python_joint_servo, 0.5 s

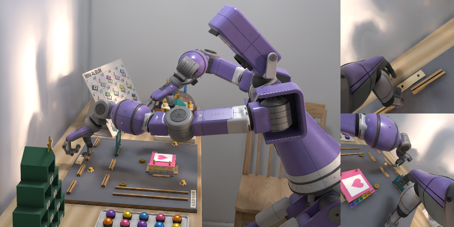R joints 135 50 -89 129 70 -73 61, 475 -83 167, 1 1 -100, 93 37 1, 96, tips 15 -13 123, 24 106 124, 7 106 125, -10 40 66. L joints 109 3 -59 33 41 -61 28, 763 62 38, -1 0 -100, -100 2 1, 17, tips 17 -24 106, 17 -70 108, 7 -43 74, -10 -40 66. Torso joints 328. Base. Camera 365 1854 763, 4 -96 -28, -100 -5 6
right.servo_j([2.354, 0.873, -1.549, 2.249, 1.225, -1.283, 1.069])
right.gripper.move(0.096)
right.move_thumb(0.015, -0.013, 0.123)
right.move_index(0.024, 0.106, 0.124)
right.move_middle(0.007, 0.106, 0.125)
right.move_ring(-0.010, 0.040, 0.066)
left.servo_j([1.904, 0.044, -1.029, 0.574, 0.714, -1.060, 0.484])
left.gripper.move(0.017)
left.move_thumb(0.017, -0.024, 0.106)
left.move_index(0.017, -0.070, 0.108)
left.move_middle(0.007, -0.043, 0.074)
left.move_ring(-0.010, -0.040, 0.066)
torso.move(0.328)
base.move(0.000, 0.000, 0.000)

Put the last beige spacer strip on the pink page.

right.servo_j([2.355, 0.945, -1.529, 2.225, 1.292, -1.248, 0.916])
right.move_ring(-0.010, 0.041, 0.065)
left.servo_j([1.897, 0.041, -1.033, 0.568, 0.704, -1.046, 0.492])
left.move_thumb(0.016, -0.024, 0.107)
left.move_ring(-0.010, -0.040, 0.065)
